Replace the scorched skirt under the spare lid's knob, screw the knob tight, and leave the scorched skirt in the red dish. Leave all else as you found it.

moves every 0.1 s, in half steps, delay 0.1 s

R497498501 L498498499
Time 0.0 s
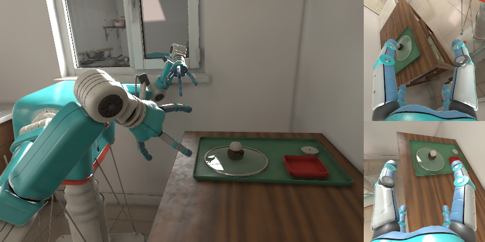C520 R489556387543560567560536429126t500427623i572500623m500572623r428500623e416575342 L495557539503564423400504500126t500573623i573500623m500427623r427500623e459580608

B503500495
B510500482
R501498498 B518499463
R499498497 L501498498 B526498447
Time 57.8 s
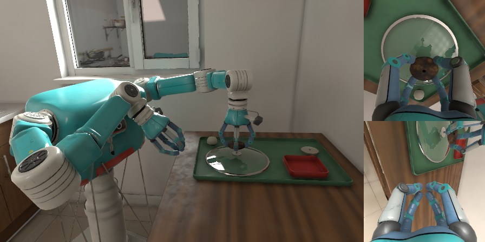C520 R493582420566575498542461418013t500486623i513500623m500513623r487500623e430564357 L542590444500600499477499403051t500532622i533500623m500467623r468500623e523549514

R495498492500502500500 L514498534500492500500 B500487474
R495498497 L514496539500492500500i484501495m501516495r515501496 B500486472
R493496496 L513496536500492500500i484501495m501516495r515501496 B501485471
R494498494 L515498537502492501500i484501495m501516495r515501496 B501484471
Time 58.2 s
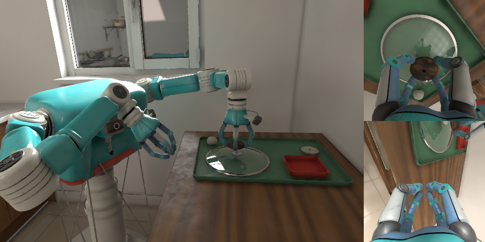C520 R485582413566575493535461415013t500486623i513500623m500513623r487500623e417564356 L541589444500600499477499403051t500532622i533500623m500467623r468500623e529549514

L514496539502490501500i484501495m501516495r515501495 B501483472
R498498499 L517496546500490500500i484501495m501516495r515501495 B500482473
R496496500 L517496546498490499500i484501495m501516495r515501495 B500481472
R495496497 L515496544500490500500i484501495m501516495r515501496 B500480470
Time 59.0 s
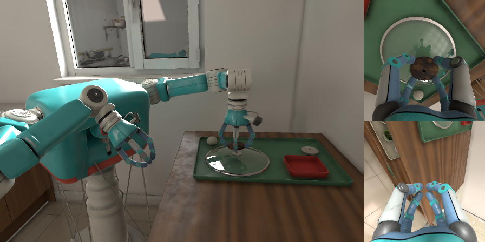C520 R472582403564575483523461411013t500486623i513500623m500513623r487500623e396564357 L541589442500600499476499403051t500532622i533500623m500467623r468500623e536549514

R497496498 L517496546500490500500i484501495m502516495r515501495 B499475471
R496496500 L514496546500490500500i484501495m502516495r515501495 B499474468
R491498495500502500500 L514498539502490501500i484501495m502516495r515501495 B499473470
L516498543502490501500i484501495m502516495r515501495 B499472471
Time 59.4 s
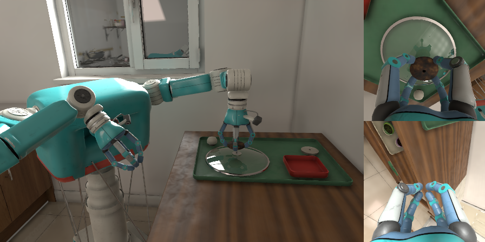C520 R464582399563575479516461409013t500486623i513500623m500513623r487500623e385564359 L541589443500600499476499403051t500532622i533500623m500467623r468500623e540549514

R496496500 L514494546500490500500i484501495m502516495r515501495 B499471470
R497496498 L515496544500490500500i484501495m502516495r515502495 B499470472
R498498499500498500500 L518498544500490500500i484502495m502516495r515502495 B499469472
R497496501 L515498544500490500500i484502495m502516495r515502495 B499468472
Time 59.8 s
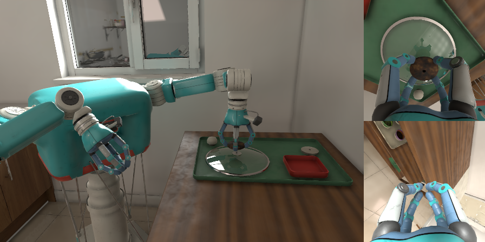C520 R455582394560575473508461408013t500486623i513500623m500513623r487500623e371564362 L542590443500600500476500403051t500532622i533500623m500467623r468500623e545549514

L515496544500490500500i484502495m502516495r515502495 B499467474
R497496501 L517496546500490500500i484502495m502517495r515502495 B498466475
R498498499 L515496544500490500500i484502495m502517495r515502495 B498464476
R497498501 L511496542500490500500i484502495m502516495r515502496 B498464472
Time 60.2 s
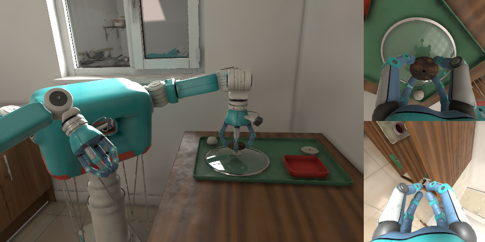C520 R449582392559575470503461408013t500486623i513500623m500513623r487500623e363564366 L543590444500600500478500403051t500532622i533500623m500467623r468500623e548548515

R493498496 L509498531500492500500i484502495m502516495r515502496 B498463474
L516500536500492500500i484502495m502516495r515502495 B498462477
L513496543500492500500i484502495m502517495r515502495 B498461475
R497496501 L509494539500492500500i484502495m502516495r515502495 B498460477
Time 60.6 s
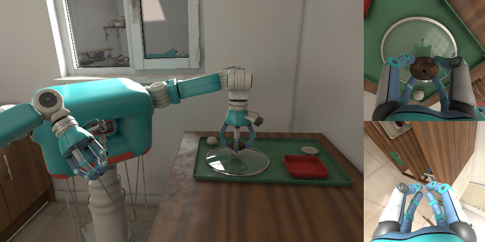C520 R442582390557575466497461408013t500486623i513500623m500513623r487500623e356564369 L542590443500600500477500403051t500532622i533500623m500467623r468500623e550548514

R500498500500498500500 L513498536500492500500i484502495m502516495r515502495 B498459480
L514498539500492500500i484502495m502516495r515502495 B498459480
R499496502 L510496537500492500500i484502495m502516495r515502495 B498458481
L511496532500492500500i484502495m502516495r515502496 B498457482
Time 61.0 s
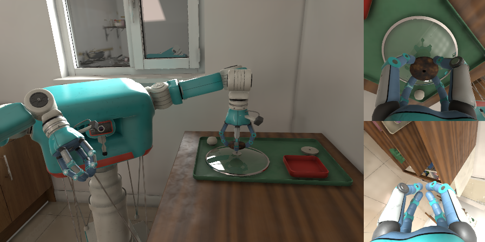C520 R436582388555575463492461408013t500486623i513500623m500513623r487500623e348564372 L542590444500600500477500403051t500532622i533500623m500467623r468500623e551547515

R500498500 L509498531500492500500i484502495m502516495r515502496 B498456483
R500498500500498500500 L509496531500492500500i484502495m502516495r515502496 B498455485
L507496530500494500500i484502495m502516495r515502495 B498455486
R502496501 L508496529500494500500i484502495m502516495r515502495 B497454487
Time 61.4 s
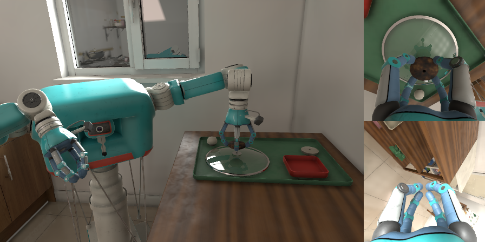C520 R432582387554575461488461409013t500486623i513500623m500513623r487500623e343564375 L542590444500600500478500402051t500532622i533500623m500467623r468500623e553546515

R501496503498498499500 L508498526500494500500i484502495m502516495r515502495 B497453488
L507498523i483502495m502516495r515502495 B498453486
R496498500500500500500 L502498515500498500500i483502495m502516495r515502496 B498453487
R501500498 L506498518500496500500i483502495m502516495r514502496 B498452497
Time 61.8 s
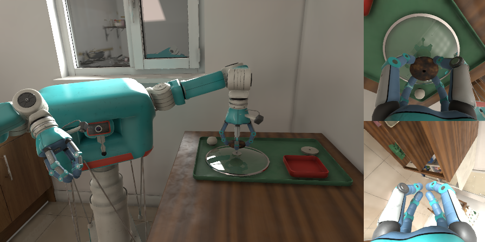C520 R426582386552574459485460409013t500486623i513500623m500513623r487500623e337565379 L542589443500600499477499403051t500532622i532500623m500467623r468500623e554545515

R511496505500498500500 L511496532500492500500i483502495m502516495r514502496 B498451497
L508494526i484502495m502516495r515502495 B498452494
R500498500 L501498510i484502495m502516495r515502495 B497451494
L500498507i484502495m502516495r515502495 B497451495
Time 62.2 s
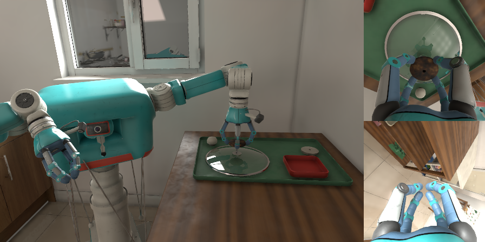C520 R427582386552575459485461409013t500486623i513500623m500513623r487500623e337565379 L543589447500600500480500402051t500532622i532500623m500467623r468500623e553544518

Li483502495m502516495r514502496 B498451492
R496498500 Li483502495m502516495r514502496
R502500497500498500500 L502500504500498500500i483502495m502516495r514502496
R516496505500496500500 L508498521500494500500i483502495m502516495r515502495
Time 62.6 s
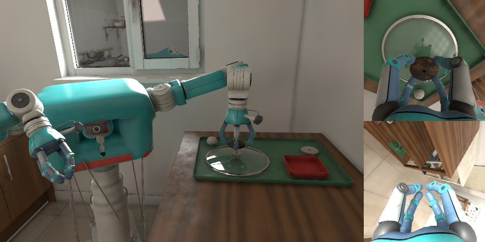C520 R424582385551575458483461410013t500486623i513500623m500513623r487500623e335565381 L542590443500600500477500403051t500532622i532500623m500467623r468500623e554544516

R514494508 L506494525i483502495m502516495r515502495
R501498503 L499496506i483502495m502516495r514502496
R494498499 L496498491500502500500t500489497i483502495m502516495r514502496
R494498499500502500500 L496498491i483502495m502516495r514502496
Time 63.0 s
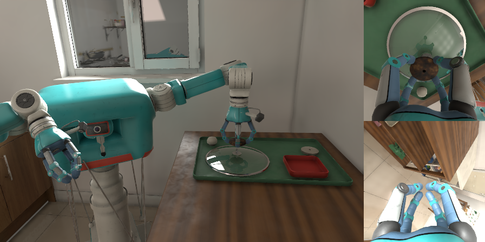C520 R428582386553575460486461409013t500486623i513500623m500513623r487500623e337565380 L544589449500600500482500402051t500532622i532500623m500467623r468500623e553543521

R494496501 L498496496500502500500i483502495m502516495r514502496
L498496499i483502495m502516495r514502496
Li483502495m502516495r515502496
Li483502495m502516495r515502496
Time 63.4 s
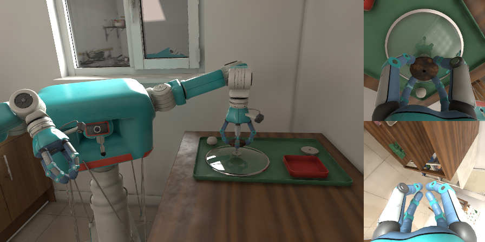C520 R427582386552575459485461409013t500486623i513500623m500513623r487500623e337565380 L543589448500600500480500402051t500532622i532500623m500467623r468500623e553543519

L504498500500502500500i483502495m502516495r515502495 B500500500
L519496493500508500500i483502495m502516495r515502495
L538498484500518500500i483502495m502516495r515502495
R497498501 L559500461500530500500i483502495m502516495r514502495
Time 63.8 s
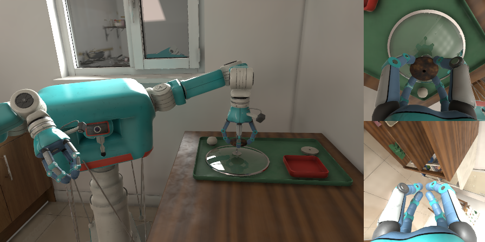C520 R427582386553575459485461409013t500486623i513500623m500513623r487500623e337565379 L546589447500600500478500402051t500532622i532500623m500467623r468500623e553544518

L579498455498540499500i483502495m502516495r514502496
R502496501 L596498451500544500500i483502495m502516495r514502496
R503500499 L603500448500548500500i483502495m502516495r514502496
R502498501 L604500446500550500500i483502495m502516495r514502496
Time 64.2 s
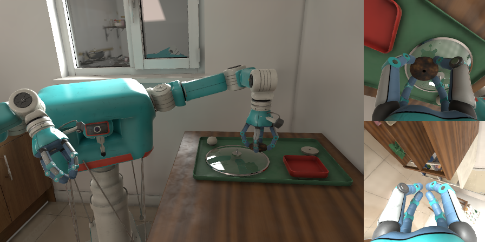C520 R427582386552575459485461409013t500486623i513500623m500513623r487500623e336565380 L562590437500600500453500412051t500532622i532500623m500467623r468500623e555547508

L601498447499548497500i483502495m502516495r514502496
L590496450499544497500i483502495m502516495r514502496
L574500461498536499500i483502495m502516495r514502496
L547510477498522499500i483502495m502516495r514502496
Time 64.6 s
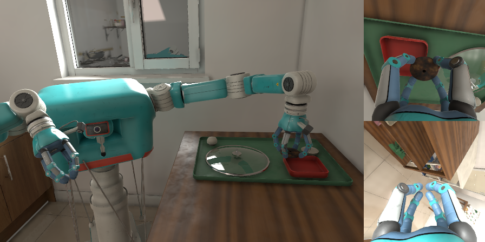C520 R427582386552575459485461409013t500486623i513500623m500513623r487500623e337565380 L583590426500600500426500433051t500532622i532500623m500467623r468500623e553551490

L522516490499510497500i483502495m502516495r514502496
L509510496499504497500i483502495m502516495r514502496
Li483502495m502516495r514502496
L499496502i483502495m502516495r514502496
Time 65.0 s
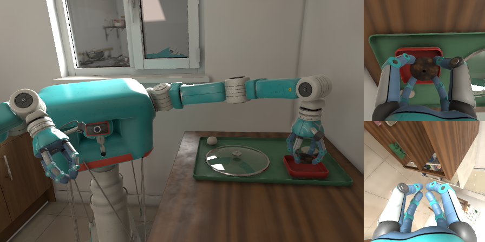C520 R427582386552575459485461409013t500486623i513500623m500513623r487500623e337565380 L590593422500600500419500441051t500532622i532500623m500467623r468500623e550553482

Li483502495m502516495r514502496
Li483502495m502516495r514502496
Li483502495m502516495r514502496
Li483502495m502516495r514502496
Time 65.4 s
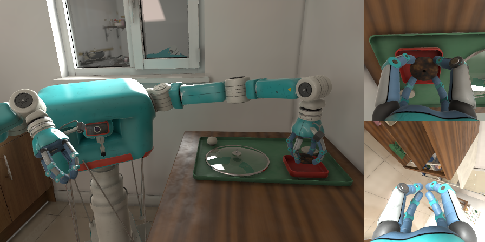C520 R427582386552575459485461409013t500486623i513500623m500513623r487500623e337565380 L589593422500600500419500441051t500532622i532500623m500467623r468500623e550553482

Li483502495m503516495r514502496
L499496502i483502495m503516495r514502496
Li483502495m503516495r514502496
Li483502495m503516495r514502496
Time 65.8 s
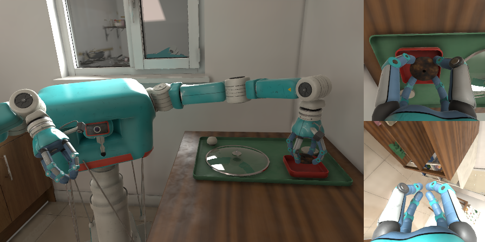C520 R427582386552575459485461409013t500486623i513500623m500513623r487500623e337565380 L589593422500600500419500441051t500532622i532500623m500467623r468500623e550553482

Li483502495m503516495r514502496
L499496502i483502495m503516495r514502496
Li483502495m503516495r514502496
L507500511i483502495m503516495r514502496
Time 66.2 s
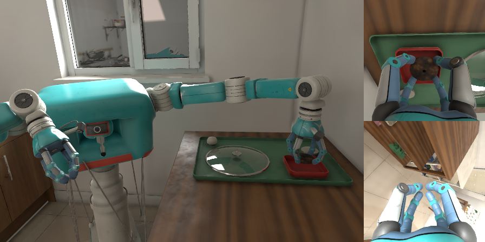C520 R427582386552575459485461409013t500486623i513500623m500513623r487500623e337565380 L589593423500600500419500441051t500532622i532500623m500467623r468500623e550553483

L516508524i483502495m503516495r514502496
L516522527i483502495m503516495r514502496
L510534518502502501500i483502495m503516495r514502496
L504534509i483502495m503516495r514503496
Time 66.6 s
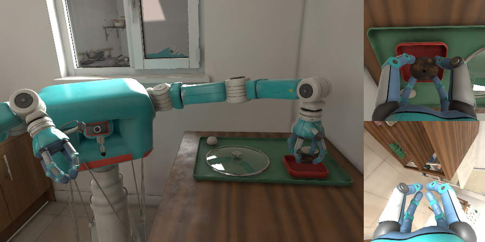C520 R427582386552575459485461409013t500486623i513500623m500513623r487500623e337565380 L592597426500600500419500441051t500532622i532500623m500467623r468500623e552555486

L501526503i483502495m503516495r514503496
L501516503i483502495m503516495r514503496
L499512502t500490497i485502495m502514496r513502496
L499508502t500496499i493501499m501507499r506501499
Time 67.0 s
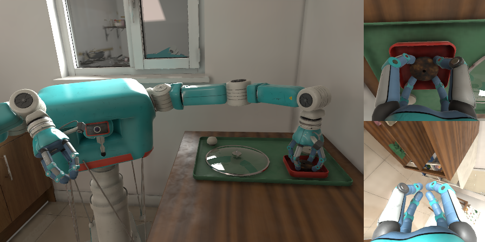C520 R427582386552575459485461409013t500486623i513500623m500513623r487500623e337565380 L593602427500600501419500442051t500532622i532500623m500467623r468500623e552557487

Lt500501500i501500500m500499500r499500500
Lt500502500i502500500m500498500r498500500
Lt500503500i503500500m500497500r497500500
L498500499t500504500i504500500m500497500r497500500
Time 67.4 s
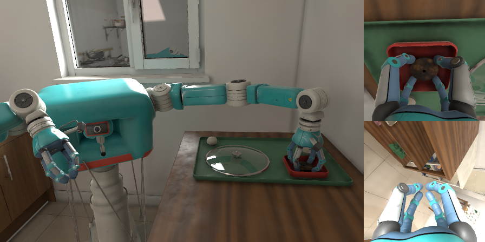C520 R427582386552575459485461409013t500486623i513500623m500513623r487500623e337565380 L593603427500600500419500442054t500533623i533500623m500465623r466500623e552557487

Lt500505500i507500501m500495500r494500500
Li508500501m500495500r494500500
L500498500t500503500i509500501r494500500
Li509500501m500498500r497500500
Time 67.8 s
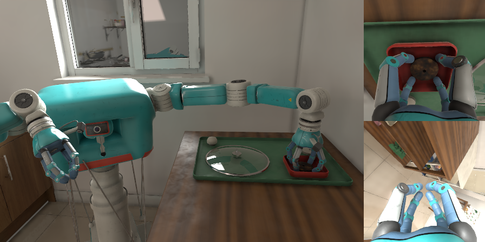C520 R427582386552575459485461409013t500486623i513500623m500513623r487500623e337565380 L592603427500600500419500442063t500538623i536500622m500461623r461500623e552557487

Li508500501r499500500
Lr501500500
hold
hold
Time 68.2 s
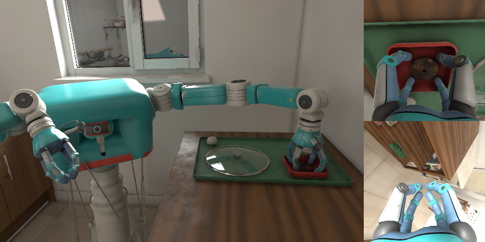C520 R427582386552575459485461409013t500486623i513500623m500513623r487500623e337565380 L592603427500600500419500442066t500540623i542500623m500460623r459500623e552557487

L500480500
L501458503i502500500
L508442514i498500500
L521442531i496500500
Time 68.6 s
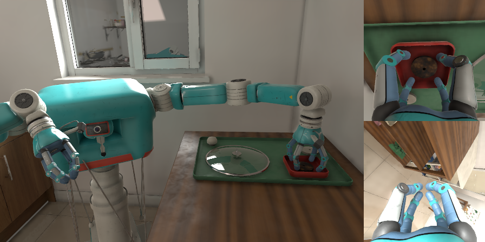C520 R427582386552575459485461409013t500486623i513500623m500513623r487500623e337565380 L593598427500600501419500442066t500540623i545500623m500460623r459500623e552554486

L542464561i496500500
R499498502 L556486584
L563496593
L558498585497500501500
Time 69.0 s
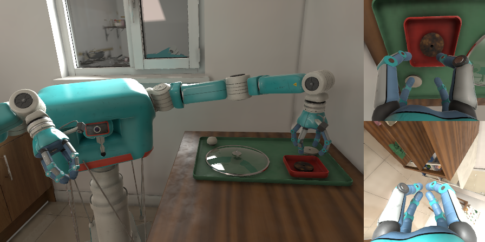C520 R427582386552575459485461409013t500486623i513500623m500513623r487500623e337565380 L601592439500600501419500442066t500540623i541500623m500460623r459500623e553552491

L540506557
L522514533500500500500
L509510512
L501502506
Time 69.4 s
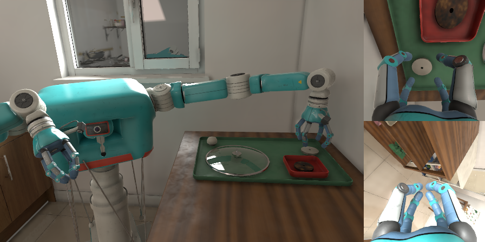C520 R427582386552575459485461409013t500486623i513500623m500513623r487500623e337565380 L610594451500600500419499442066t500540623i541500623m500460623r459500623e554552496

hold
hold
hold
L503508514
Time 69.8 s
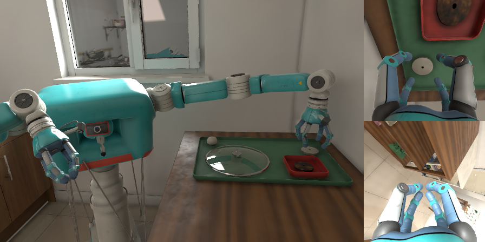C520 R427582386552575459485461409013t500486623i513500623m500513623r487500623e337565380 L610594452500600500419500442066t500540623i541500623m500460623r459500623e554553497

L508520526
L508530529
L503532521
L501528510
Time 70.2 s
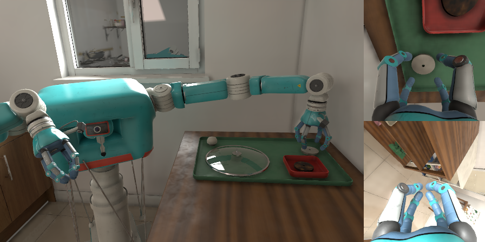C520 R427582386552575459485461409013t500486623i513500623m500513623r487500623e337565380 L611598456500600500419500442066t500540623i541500623m500460623r459500623e555554501

L500520504t500497501i496500500m500504500r504500500
L499516502t500490501i489500500m500511500r511500500
L499510502t500497500i494500499m500506499r506500499
L499506502t500498500i497500500m500502500r502500500
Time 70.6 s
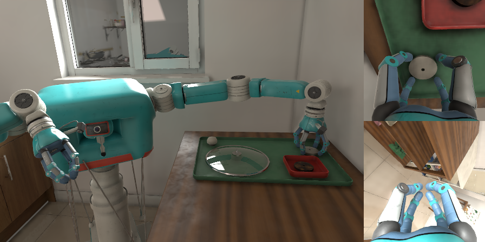C520 R427582386552575459485461409013t500486623i513500623m500513623r487500623e337565380 L611604457500600499419500442056t500534624i536500623m500465623r465500623e556556503

Lt500499500m500501500r502500500
Lt500493499i493500499m500506499r506500499
Lt500489497i487500497m500513497r512500497
Lt500487496i483500495m500516495r515500495
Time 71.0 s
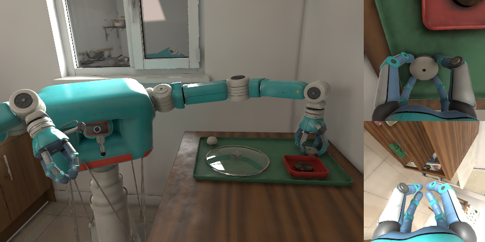C520 R427582386552575459485461409013t500486623i513500623m500513623r487500623e337565380 L611604457500600499419499442053t500533623i535500623m500466623r468500623e556556503

Lt500489497i484500496
Li485500496r514500496
Lm500515496
L499502502
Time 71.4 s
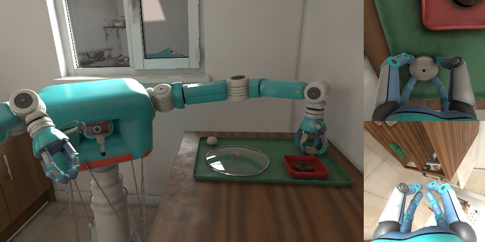C520 R427582386552575459485461409013t500486623i513500623m500513623r487500623e337565380 L611604457500600499419499442051t500532623i534500622m500467622r469500622e556556503

L499494502
L499482502
L499462502
L497448501
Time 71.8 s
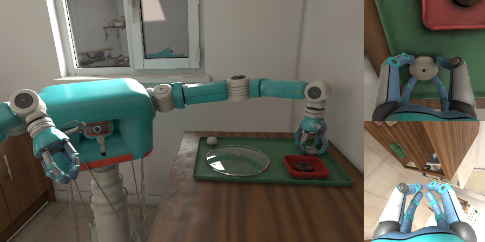C520 R427582386552575459485461409013t500486623i513500623m500513623r487500623e337565380 L611603457500600500419500442051t500532623i533500622m500467622r469500622e556556503

L486442500
L469444497
L439460493
L411480487
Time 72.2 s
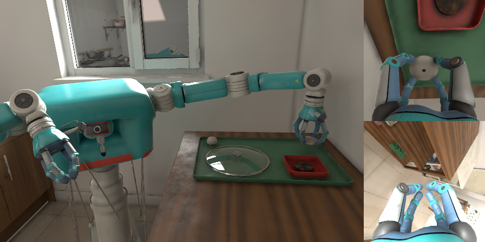C520 R427582386552575459485461409013t500486623i513500623m500513623r487500623e337565380 L608592456500600500419500442051t500532623i533500622m500467622r469500622e555551504

L392492488
L384496487e492476554
L380496485502500501500e491476537
L380494485
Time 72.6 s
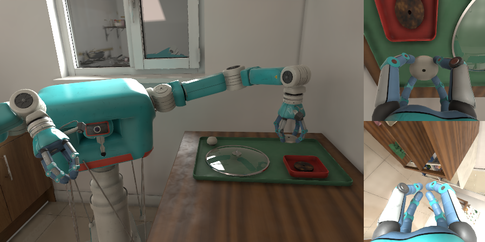C520 R427582386552575459485461409013t500486623i513500623m500513623r487500623e337565380 L587590453501600500419501442051t500532623i533500622m500467622r469500622e554547517

L380494485
L383494484
L389494485
L398496486
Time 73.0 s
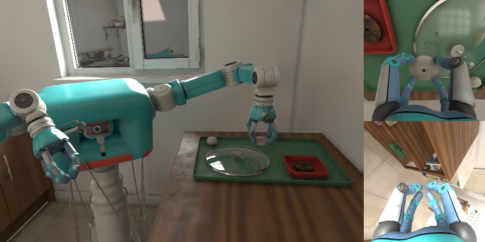C520 R427582386552575459485461409013t500486623i513500623m500513623r487500623e337565380 L558589449501600501419501442051t500532623i533500622m500467622r469500622e553544521

L424502490
L454510495
L479510499
hold
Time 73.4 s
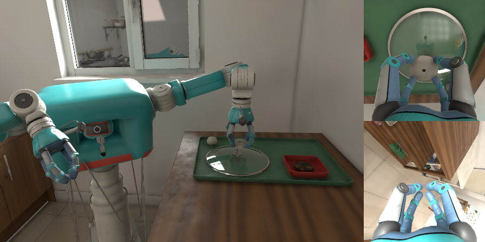C520 R427582386552575459485461409013t500486623i513500623m500513623r487500623e337565380 L545590447500600501419501442051t500532623i533500622m500467622r469500622e553544519

hold
hold
L501496498 B500500501
L499496494 B499500503
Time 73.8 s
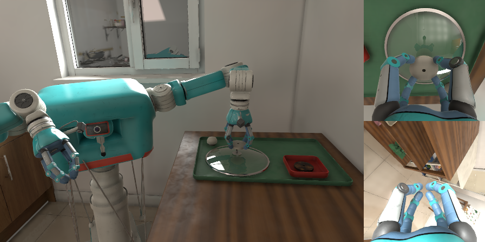C520 R427582386552575459485461409013t500486623i513500623m500513623r487500623e337565380 L544591447500600501419500442051t500532623i533500622m500467622r469500622e553545519

R503496502500498500500 L499496490500502500500 B497500506
R510496504 L500498486 B495500511
R513496506500496500500 L500496481500502500500 B494500515
R513498506 L501498472500504500500 B493501517
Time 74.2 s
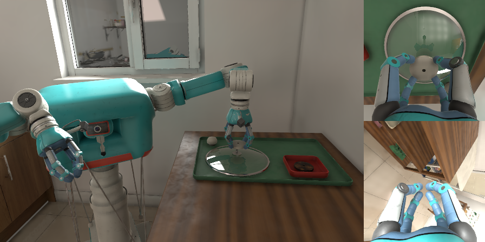C520 R430582388554575461488461409013t500486623i513500623m500513623r487500623e339565380 L544591448500600501419500441051t500532623i533500622m500467622r469500622e553545519

R511498505500498500500 L499498464498506499500 B491501519
R511496505498498499500 L499498460498506499500 B490502521
R510496506 L500496455500506500500 B490503523
R509498505500498500500 L498498450500506500500 B490503525
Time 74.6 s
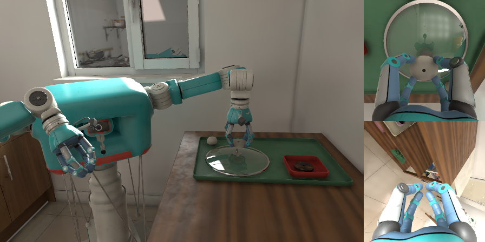C520 R436582393556574464494460408013t500486623i513500623m500513623r487500623e345565379 L545591451500600501420500440051t500532623i533500622m500467622r469500622e551548522

R509498505 L498498447500506500500 B489504526
R507496507500498500500 L497496451498508499500e498502447 B489505526
R507496504 L496496450498508499500i486499497r514499496 B490506528
R507498504 L499496457498506499500i486499497r514499496 B491506529
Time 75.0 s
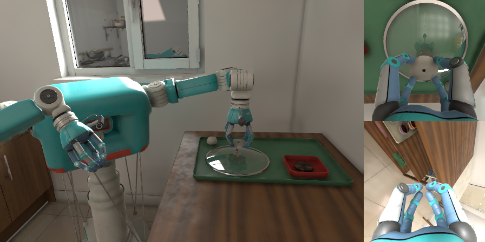C520 R441582400558575468501461408013t500486623i513500623m500513623r487500623e351565380 L545591451500600501420500440051t500532623i533500622m500467622r469500622e547550522

L499500460500506500500i485499496r514499496 B492507526
L496496465500506500500i485499496r514499496 B493508525
R496496502 L496496469500506500500i485499496r514499496 B495509521
R493496500500502500500 L494498472500506500500i485499496r514499496 B497509517
